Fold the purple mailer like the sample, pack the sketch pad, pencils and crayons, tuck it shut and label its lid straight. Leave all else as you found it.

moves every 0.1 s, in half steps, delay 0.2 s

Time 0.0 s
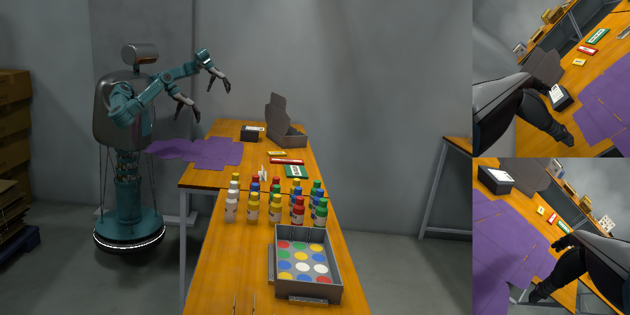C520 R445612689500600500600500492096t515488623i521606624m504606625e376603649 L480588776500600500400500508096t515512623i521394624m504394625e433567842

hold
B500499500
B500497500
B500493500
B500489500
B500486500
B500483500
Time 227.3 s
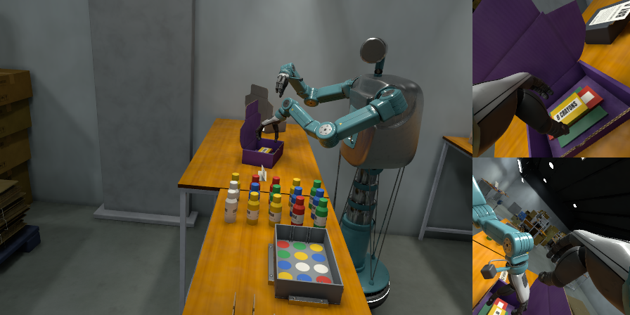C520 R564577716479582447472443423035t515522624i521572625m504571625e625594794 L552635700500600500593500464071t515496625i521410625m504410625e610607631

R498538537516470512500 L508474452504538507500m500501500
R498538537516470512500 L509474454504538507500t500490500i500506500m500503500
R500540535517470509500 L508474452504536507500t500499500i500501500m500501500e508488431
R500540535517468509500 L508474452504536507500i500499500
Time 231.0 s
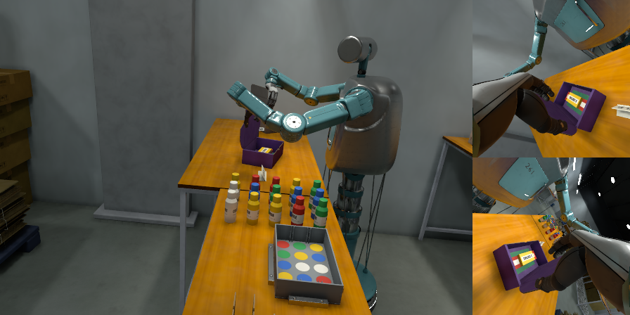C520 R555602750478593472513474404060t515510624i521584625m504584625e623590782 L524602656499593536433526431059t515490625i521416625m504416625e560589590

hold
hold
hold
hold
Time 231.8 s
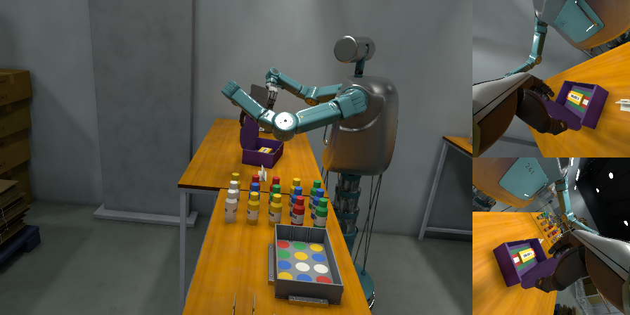C520 R555602752477593472511474404060t515510624i521584625m504584625e624590781 L521602658500593536431526433059t515490625i521416625m504416625e555589591

R444516462 L484516566
R437524457 L482524576
R447530462 L486530564
R467540470 L495540542501498501500
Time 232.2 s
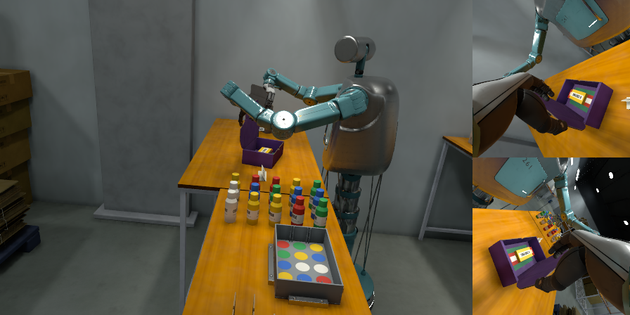C520 R550604747477593472511474404060t515510624i521584625m504584625e619589778 L520604665501593536430526433059t515490625i521416625m504416625e553589597

R487546480501502501500 L505546523501496501500
R502534487500512500500 L510534508500488500500
R510512491500522500500 L513512502500478500500
R515500492500528500500 L516500497501472501500
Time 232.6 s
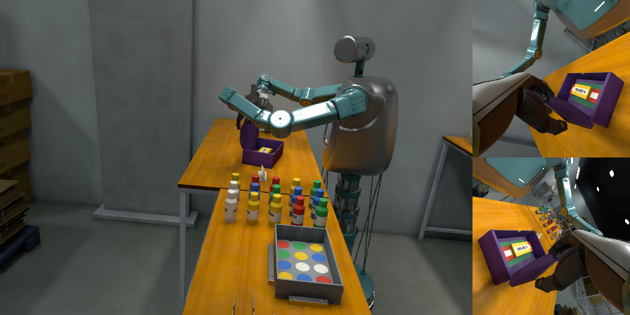C520 R542612741477593473510474404060t515510624i521584625m504584625e613591772 L518612675500593536431526432059t515490625i521416625m504416625e553591604

R513498491500530500500 L517500498500472500500
R510498491499528501500 L514500501500472500500
R508500490499528501500t501500500m500500501 L513498502500472500500m500499500
R508500490500528500500 L513498502500472500500
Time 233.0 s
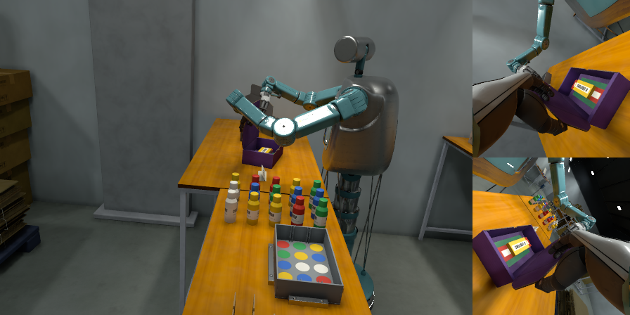C520 R544613739473594478492475404060t514509624i521584625m504584625e621597776 L521614675493593535444526421060t514491624i521416625m504416625e557597596

R508498490500528500500t502501500m499501501e532508517 L511500503501472499500t502499500e514508465
R506500489499526501500t503502500e530506516 L513500505501474499500t502498500
R506500489499524501500 L511500506500474500500
R505500487500524500500m499502500 L511500506500476500500t503497500m499498500
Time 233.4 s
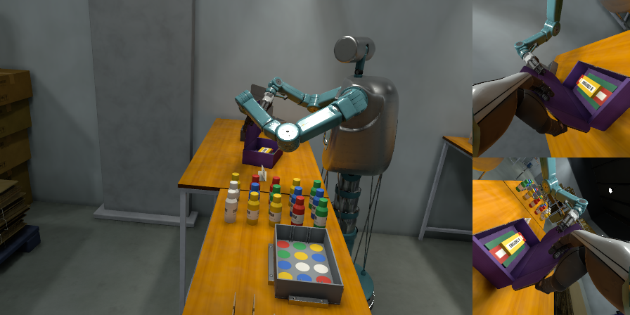C520 R545613738468593484473474407061t513508624i521584625m505583626e629600779 L523614675486593533462526411061t514492624i521416625m505416625e560600589

R505500487500526500500t503502500 L512500508500476500500
R505502482499530499500t503503500 L515500511500470500500
R505500476499534499500m499502500 L519500515501466501500t503497500
R506498468493534504500t503503500 L524498521510466499500
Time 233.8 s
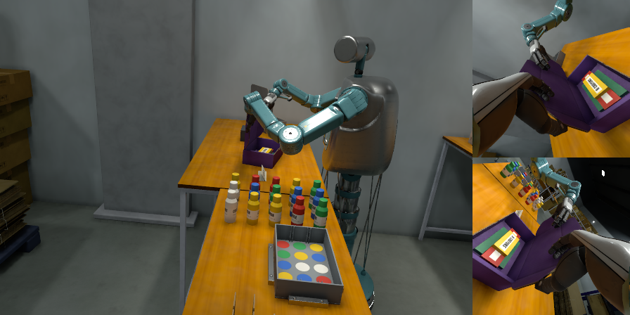C520 R546613735465593489456474414061t514508624i521584625m504583626e634602781 L525613676480593530479526406061t514492624i521416625m504416625e562601585

R505496463487528512500 L527496524518470499500t503496500m499499501
R500494462482516516500t503503500 L526494528524482500500
R498494462479506516500m501500500 L523494531524494500500t502495500m500501500
R492494467479506519500t502504501m501499500 L515494532527496500500
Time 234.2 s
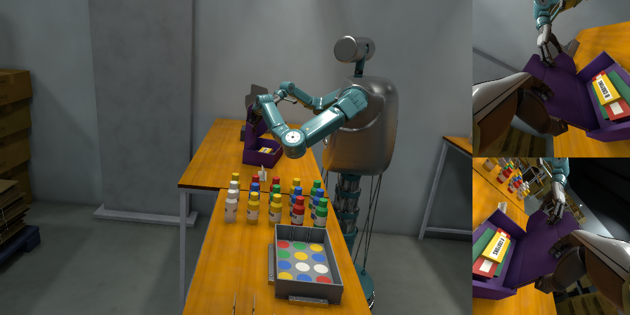C520 R547613729460592493439468427062t515508624i521584625m503585625e637605781 L530613680473591531501532405062t515492624i521416625m504415625e565605582

R489494473478508520500 L508494530531494502500
R490494480479504519500 L503494521528496501500t501495500
R491496487484498515500t502505500 L502496514523502501500
R490498492485496513500 L498498513520504501500
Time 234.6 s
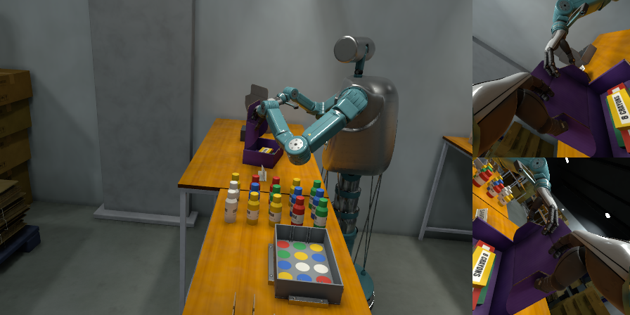C520 R545611722448583482441450437061t516508625i521584625m504585626e641612777 L533611688471583547506551414061t516492624i521416625m504415625e570612583

R493496495487494512500 L497496508517504501500
R509484513493492507500t501503500 L499484484508506500500
R525470534500492500500 L498470459500508500500t500497500
R532460544504492499500t499501499 L497460446496510501500t500498500
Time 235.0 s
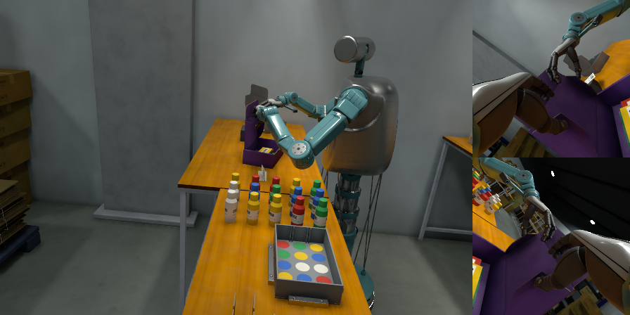C520 R543610719440575472448437442059t517511625i521584625m504584626e644615776 L533610691472575560504563422059t516490624i521416625m504415625e573615582

R530462543503492497500 L498464448496510501500
R519478526503494497500 L497478467497506500500t499500500
R508494509t499498500 L498492489t499502500
Lt499503500
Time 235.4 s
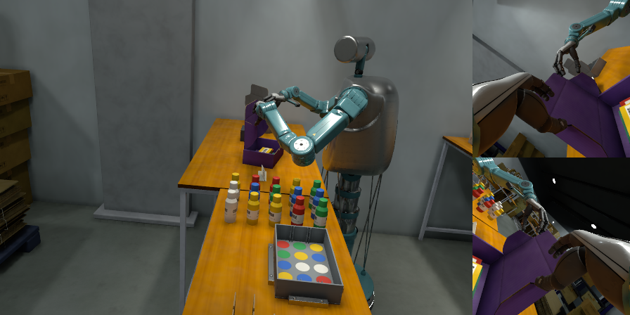C520 R549603727442576469451438439057t516512624i521584625m504584626e648609783 L533603681475576560498562422057t516488624i521416625m504415625e572608574

R500500500t499498501
Rt499498500
R506502497 L497500497500502500500
R542508484 L481496476503506506500
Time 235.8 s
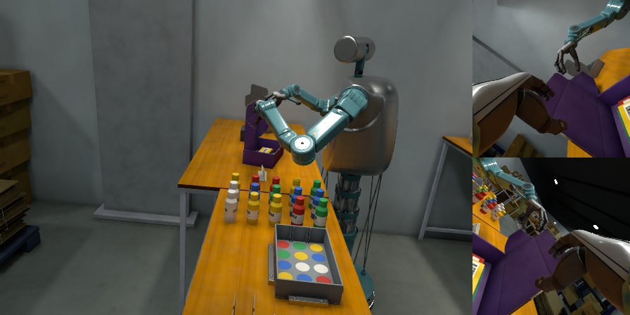C520 R550602729443576469452439438059t516510624i521584625m504584626e649608784 L533602679476576560498562421059t515490624i521416625m504415625e572607573

R577516468500502497500 L465492453505510512500
R570526455502508487500 L459490443505512514500
R541532450505516476500 L458492441505512514500
R521536449507520469500 L453492443505512514500
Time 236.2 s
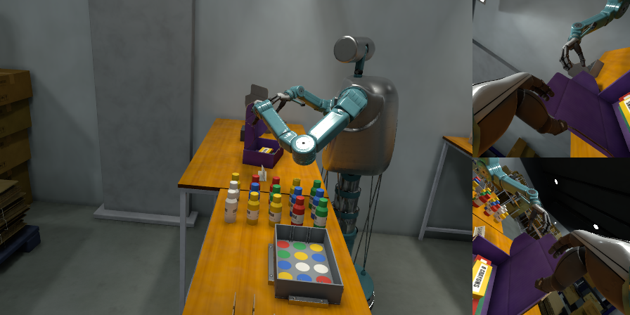C520 R559604725444577470451439438061t515509624i521584625m504584626e656607785 L529601674475574563492563423059t515490624i521416625m504415625e573606571

R517534450507522469500 L456490448505512514500
R518534451507524469500 L464476476504508510500
R519534450507524469500 L470462506501504504500
R518534451507522469500 L472452528
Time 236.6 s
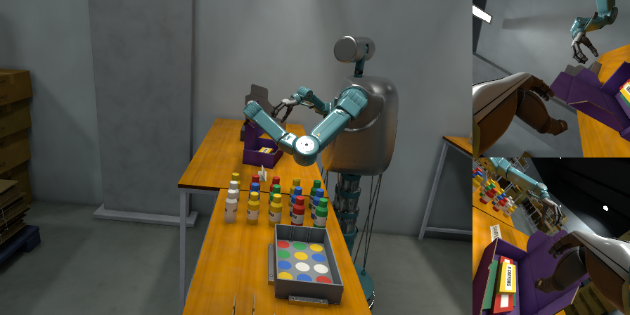C520 R566611715456588480432453443061t515509624i521584625m504584626e652612781 L520599662474569568478564426059t515490624i521416625m504415625e574606570

R518536451507522469500 L474452540
R519536450507522469500 L482464546
R519536450507522469500 L490480552
R518542451507520472500 L500504557501500501500
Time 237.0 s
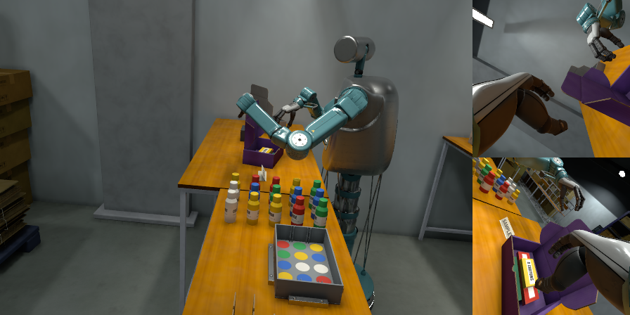C520 R571619705475596491415473454061t515509624i521584625m504584626e639619770 L513589667474568569476564427059t515490624i521416625m504415625e567602577

R512550454507518475500 L507522561
R502568458504510483500 L509534551
R495582464 L508538536
R494572478 L508546517
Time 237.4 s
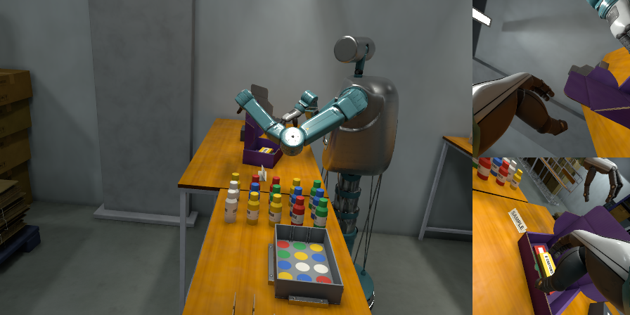C520 R575628695494600498406494468061t515509624i521584625m504584626e629623757 L513589679474568569475564428059t515490624i521416625m504415625e563603585

R499550493 L504546504
R500526500 L501528499
hold
L500502500
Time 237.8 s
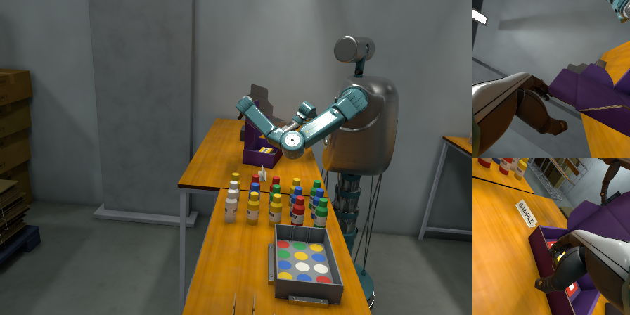C520 R574642690497600499405497469060t515509624i521584625m504584626e634627753 L514598684474567569475564428059t515490624i521416625m504415625e565608588

Ri501501501
L503502497e502496490
L530500486502504509500i500499500e516506472
L559500476505508517500e532518455
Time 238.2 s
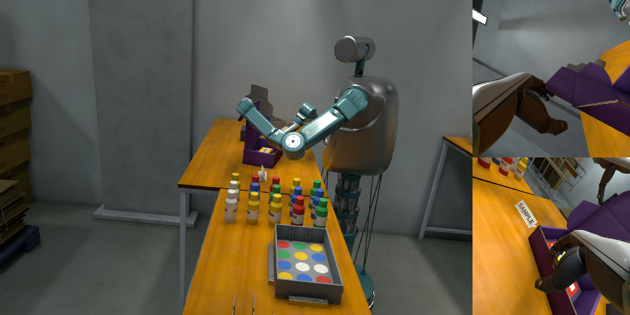C520 R574643690495600498405495469060t515509624i520584625m504584626e635628754 L514599683473567569475564428060t515490624i521416625m504415625e566608587

L565502473506510519500e536520456
L556506479506510519500
Ri501501501 L550510481506510519500
L548512481503510516500
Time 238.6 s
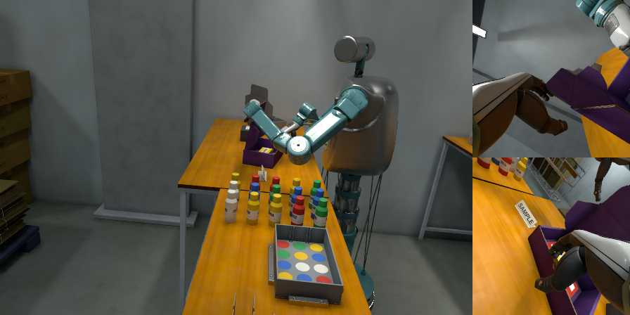C520 R574643690495600498405495469060t515509624i521584625m504584626e635628754 L524599679470563572466563431060t515490624i521415625m504415625e571611580

L542514484500510508500
Ri501503500 L536514486496510498500i501502500
L527516489495508494500
Ri501504500 L523518490495508494500
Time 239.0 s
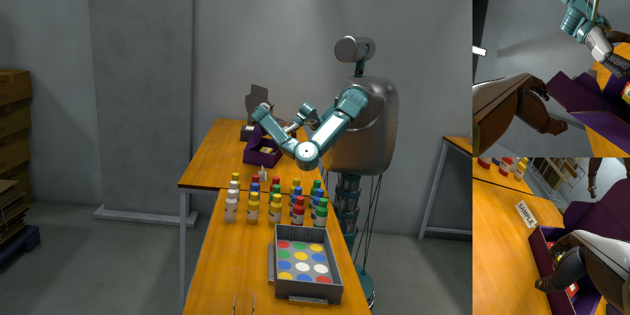C520 R574642689495600498405495469060t515509624i521583626m504584626e635628754 L534601676469558575455561435061t515490624i520414625m504415625e578614574

Ri501505500 L519522491493508493500i501503501
L517526492495508491500
L515530492496508493500i502504501
Ri500506500 L512534495496506496500i502506500
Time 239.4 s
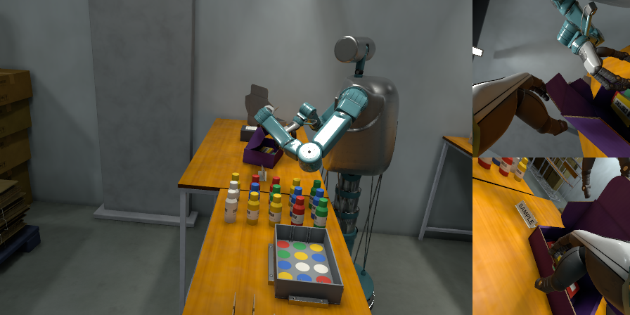C520 R574643690495600498405495468060t515509624i522582626m504584626e635628754 L540604674475562575454561435061t515491624i520413625m504415625e580614572

L509538498494506497500i503507500
R499506501i500507500 L506536497494504497500i503508500
R501482501 L500526500494504500500i503509500
R501450504500496500500 L496516501i503509500
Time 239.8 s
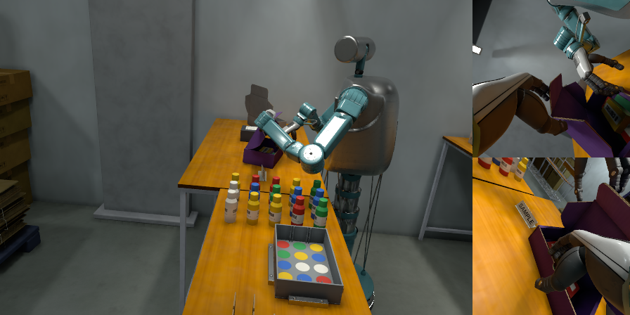C520 R574643690495600498405495469060t515509624i521583625m504584626e635628754 L543609673481564575454562436062t515491624i520412625m504415625e582615571

R499418511497484508500i500499500 L496510501496502501500i503510500
R498402521495472513500i500496500
R496398528492468515500 L500508500496500501500i502509500
R491402529492466515500
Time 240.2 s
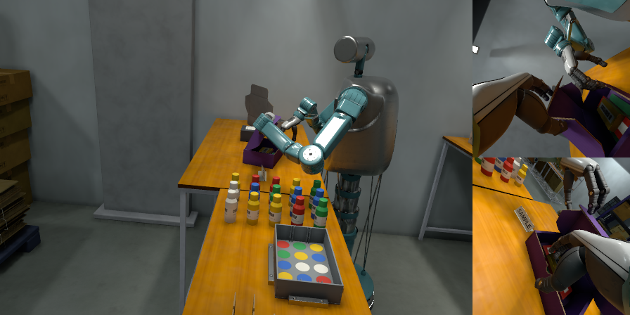C520 R574633691494600497407493464063t515509624i522589626m504584626e631625755 L543612673482565574454561436061t515491624i521414625m504415625e582616572

R479414533491466514500i500499500 L500508500496502501500i501508500
R466424537491466511500 L500508500
R461430541491466508500 L499510501
R457434539491466508500 L499510501497500503500
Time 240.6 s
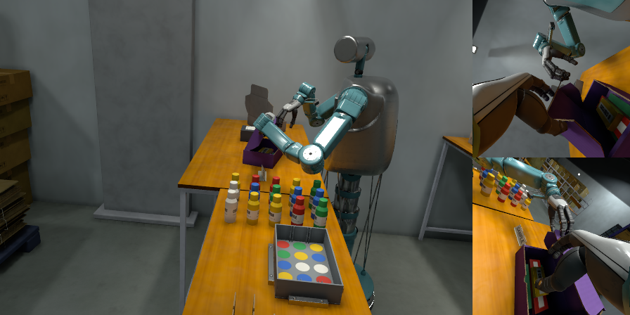C520 R572613697484598489420481443061t515509624i521585626m504584626e627616764 L543613673482566573453560435060t514491624i522416626m504415625e581615571

R443448538490468509500 L500510500i500506500
R426464537490474509500 L500508500496500501500
R409480537491480508500 L499508501t502499501i500505500
R399492529493484507500 L499510501
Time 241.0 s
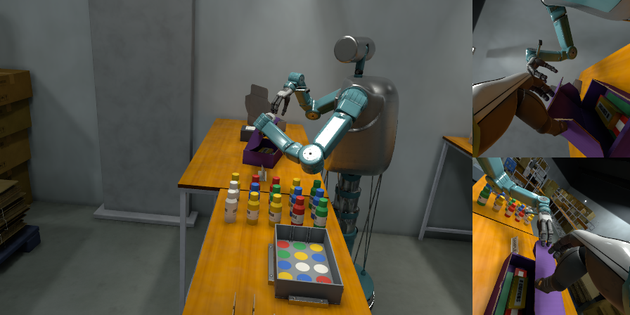C520 R562599705482596478438471427061t515509624i521585626m504584626e623607770 L543613673481566573452559434060t514491624i522417626m504415625e581615571

R405510511494486505500 L499510501496502501500t502499500i500504499
R416528487497490503500 L499510501
R430548458501494501500
R442560433506494500500 L499510501i501504500
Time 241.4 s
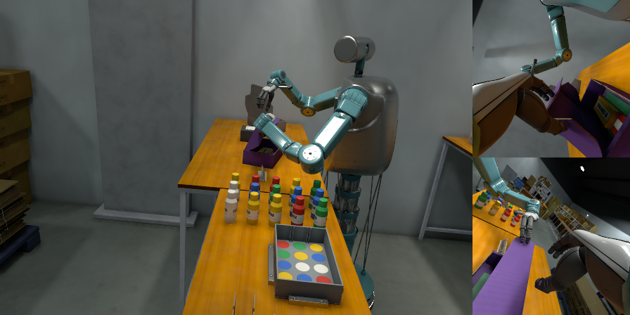C520 R542596710481593469450464421061t515509624i521585626m504584626e614602765 L543614673481567572452557434060t515491625i521417626m504415625e581615572

R454562417 L499510501497500503500
R465556410 L499510501
R482548411 Li501504500
R495536423 L499510501496500501500t502500500
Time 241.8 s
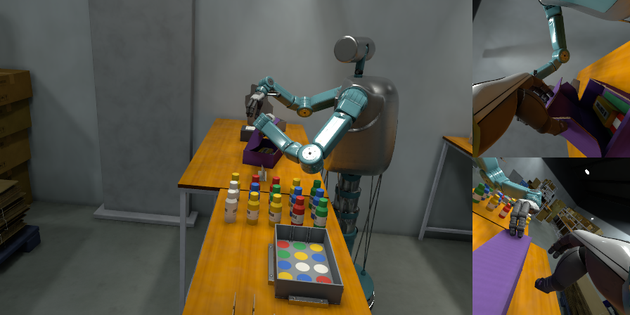C520 R529607698483594470454465419061t515509624i521585626m504584626e606602754 L543614673480567571451556434060t515491624i521416625m504415625e581615572

R501520453500500500500 L494520505491500505500i501504501
L488528508488500511500
L482534510489500518500i501503501e491496505
L478534512492496524500t500499500m501502500
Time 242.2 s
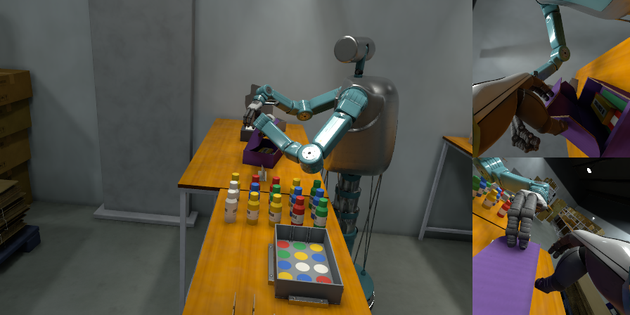C520 R527615682483594470454465418061t515509624i521585626m504584626e604604745 L542616673479568570450554432060t516491624i521416625m504415625e580615572

L472532514493494525500t499500500i500499499
L471526516495494524500i499497499m501506500
R500502500 L470518514496492522500t499500500m501507500
Rt503500501 L473512511496492520500t499500500
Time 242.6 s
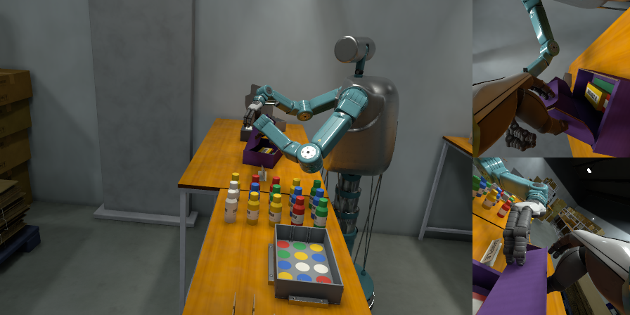C520 R527615682483594470454465419060t514509624i521585626m504584626e604604744 L539621675467567566443542429060t516491624i522419626m504411625e580615573

L477508507496494514500i500499500m500507500
Rt504499501 L484504503498496507500
Rt505499500 L500500497500500494500
Rt505498500 L518496490501502480500m499505500
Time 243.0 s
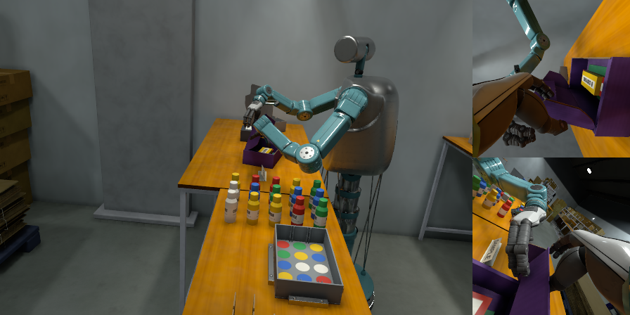C520 R527614682483594470454465418059t513510624i521585626m504584626e604604744 L534623677456563564440533427060t515491624i521416625m505414625e579616575

Rt505498500 L526486484502504469500
R504502504t505498500 L529476482503506465500
R514498539t505498500 L526462484509506465500m499502500
R525494578 L518454487513504467500
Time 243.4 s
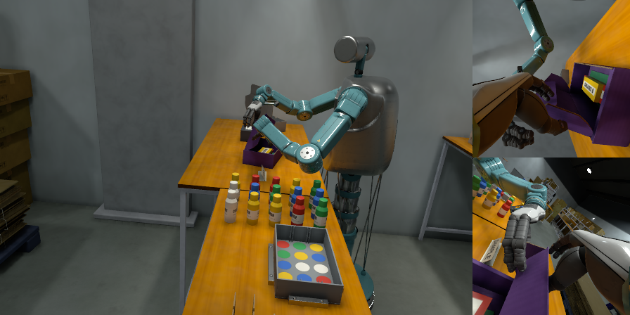C520 R527615682483594470454465418060t514510624i521585626m504584626e604604744 L537622675465567565443540428059t515491624i521416625m505418625e580615573

R532490598 L489454488506504465500m499500500
R532490601499498499500t501498500e537500564 L462460488497508464500m499499500
R529496601490492495500e535498557 L448462490493510463500m500497500
R529504601480486493500t499499500 L448464490493510463500
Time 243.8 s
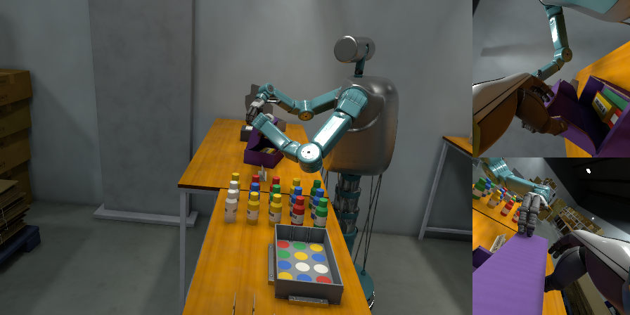C520 R531613696483594470454465419061t518509624i521585626m504584626e609606753 L541614672485569571453558433058t515491624i521416625m504419625e579614573

R530506602475484493500t498500500 L454470493492508464500
R531506599475484493500t497501500 L460480498492506464500
R530506589474488492500 L464494503493502463500m500499500
R526508576472492487500 L470506508493500463500
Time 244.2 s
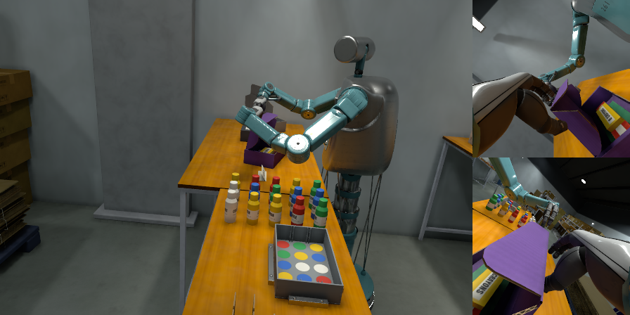C520 R538613717489590458459457420062t517508624i521585626m504584626e616606763 L531606670509573567465566433059t515491624i521416625m504417625e568608581

R524508559472498484500 L473510511493498463500
R521506543473502482500 L474510513493498463500
R514508525471506480500 L475512512495498464500
R508506512473510482500 L478514512495498464500
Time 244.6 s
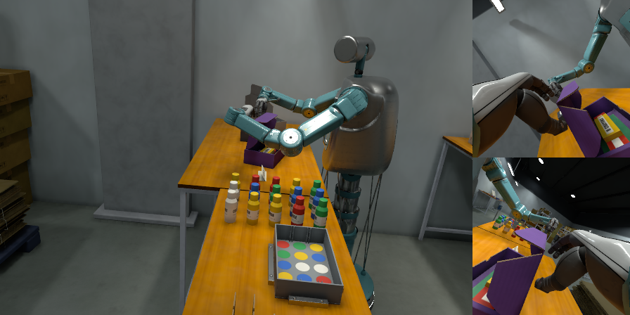C520 R544614733499580440460444427061t515509624i521585626m504584626e618605767 L526606671531571564483570430060t515491624i521416625m504416625e562605589

R504508502474510480500 L489520512496498463500
R504506499474510480500 L502528511496496463500
R506506497473510482500 L517536509496496463500e513520499
R506506497474508483500 L526538511496496466500
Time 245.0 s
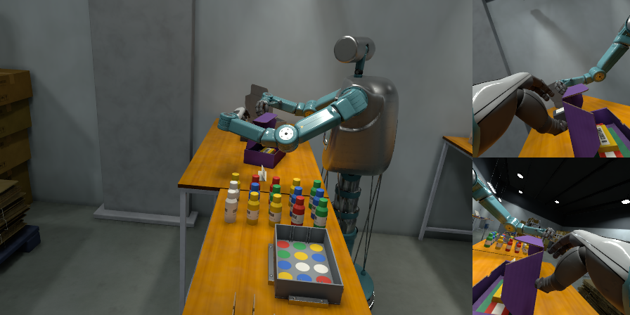C520 R546615736505565424447437443061t515509624i521585626m504584626e620608767 L522609674548562562504569428060t515491624i521416625m504416625e560603597

R502506485485504492500 L526526517499496482500
R499504472497502503500 L521512524501498499500
R496504469501502507500 L517506525503500506500
R499508472502500509500 L516506523502500509500
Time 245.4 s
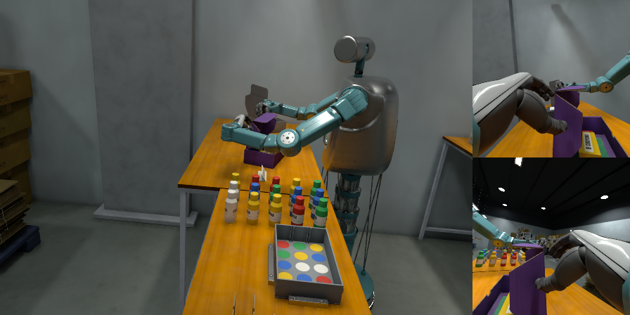C520 R547616734507551414437435457061t515509624i521585626m504584626e623613764 L527615677559551562521565427060t515491624i521416625m504416625e563608597

R505512479505500512500 L515512513504500513500
R513518485506500519500t499501500 L520518501508500520500
R522524488509500527500 L524522491510500526500
R526526487512500535500t499502500 L527524489513500532500
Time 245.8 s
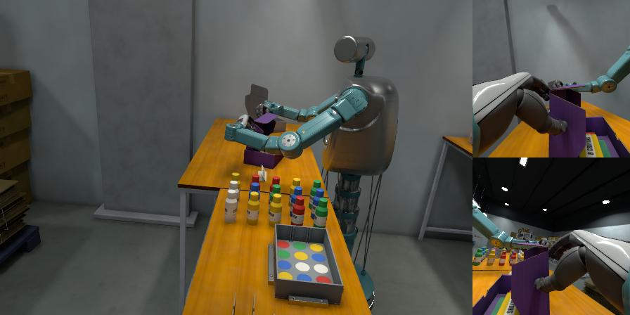C520 R547617729503553415442432455062t516508624i521585626m504584626e625616762 L530617681556554563516568428060t515491624i521416625m504416625e565611597

R527528489514500536500e538526500 L529528490512500535500
R526526490512500535500t498502500e535522500 L526526490511500533500t499499500
R516518494506500522500t498502500 L516518494508500520500
R504506496502500509500t498502500 Li500503501
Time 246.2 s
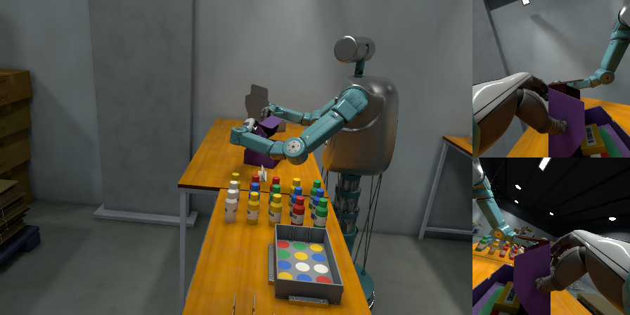C520 R552622727490559420458425450061t516508624i521585626m504584626e632621762 L535622679543559568501575434061t515491624i521414625m504416625e570616593

R499502499t498502500 L501504501501502501500
hold
Lt499499500i500504500
R500502500500500503500t498502500 L501504501500500503500i501505500
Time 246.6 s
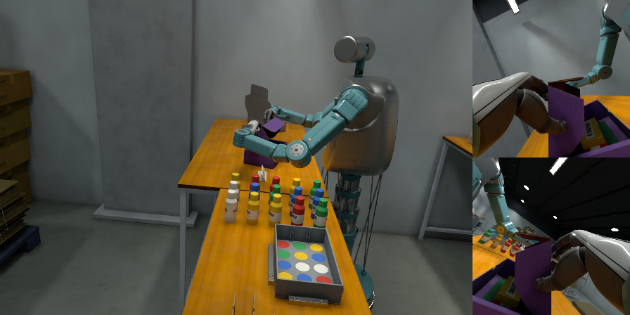C520 R554624726484561422465423447061t515509624i521585626m504584626e635623761 L537624678537560570493577437061t515491624i521414626m504416625e572618591

R509512498505500514500 L509514498505500514500
R516520494509500524500t498502500 L516524491509500524500
R513516496508500520500 L513518494506500519500t500498500i500505500
L506508497
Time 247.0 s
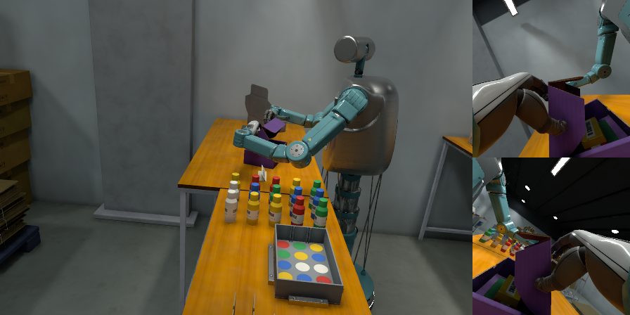C520 R555625726482561423468422446060t515509624i521585626m504584626e636624761 L538625678535561571490578438061t515491624i521415626m504416625e573618591

hold
hold
R500498497510500499500 L497484503486506502500i500504499e476476495
R501494499520500495500t499501500 L497464506471510504500e458456492
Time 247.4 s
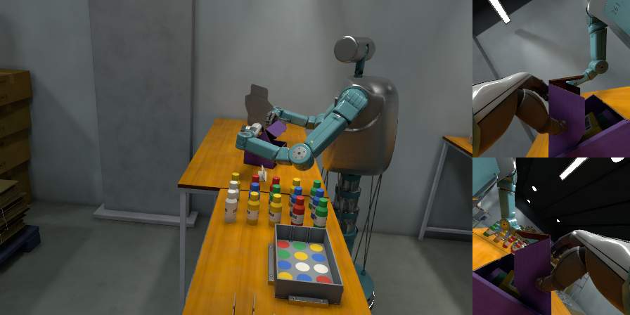C520 R556627726477562425475421443060t515510624i521585626m504584626e638625761 L539627677529561573483579441060t515490624i521415626m504416625e575620589

R501492499526502493500 L506450500470506514500e464452481
R503494500526502493500t500501500i500499500 L520448492473502521500t500500501i500499500e479458468
R504494499524500494500t501500500i500498500 L530454492477500529500t500501500i500497501e486462461
R504494499524500494500t501499500 L533466495480500532500
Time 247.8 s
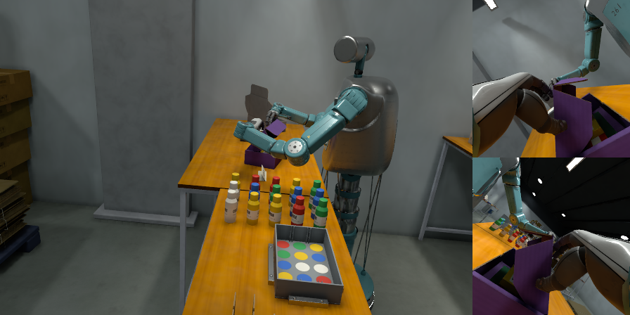C520 R556627726478571433472430434060t514510624i521586625m504584626e638623764 L539622678529573561477568430057t515490624i521419625m504416625e570613587

R503494500527502494500 L533478495482498530500i500498500
R501494499527502494500i500497500 L536482495483498532500
R503494497527500494500 L538488495483498532500
R503496497526500496500 L537492496484496533500
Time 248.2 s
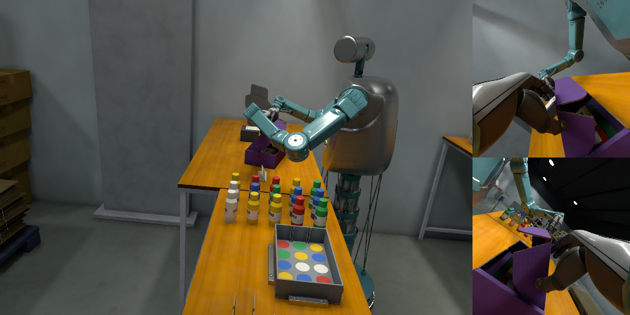C520 R557625727481583448469444423060t515510624i521586625m504584626e638620768 L545614676511587548465549420059t515490624i521416626m504416625e567606579

R502496496526502498500i501497500 L536504497491494535500
R503494494527502503500 L538512498497494535500
R502492493527500506500i501497500 L540518496500496535500
R502492493525500504500i501497500 L538522498498496537500
